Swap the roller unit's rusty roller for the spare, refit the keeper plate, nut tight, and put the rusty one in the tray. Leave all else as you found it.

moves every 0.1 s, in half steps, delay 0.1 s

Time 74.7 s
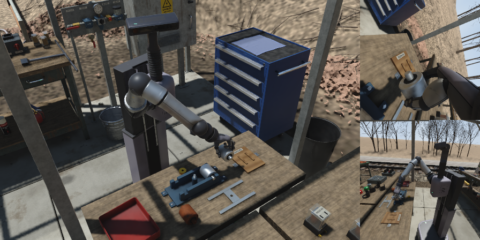C536 R541721485522595478585492552049t513507605i520568606m505568605r491536547e456635494

R367492428494500508500e417488508
R367492428495500509500e424490511
R368492427495500509500e429492514
R367494428495500509500e436494516
R370500428495500509500e441502510
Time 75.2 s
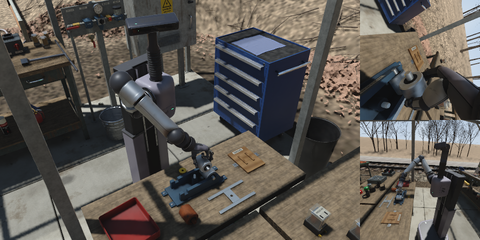C536 R515721470518595475585498552049t513507605i520568606m505568605r491536547e439632495

R378510432e449510500
R407526449495500507500e464518488
R439540470e480524478
R470532486e492520481
R487518497e500512487
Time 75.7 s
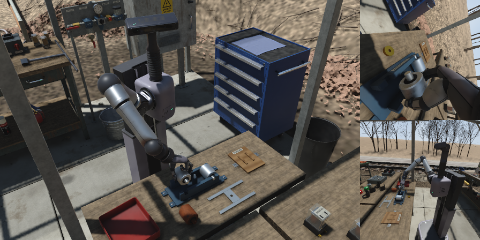C536 R495725458514595473585502552049t513507605i520568606m505568605r491536547e428635494

Re502504496
hold
hold
hold
hold
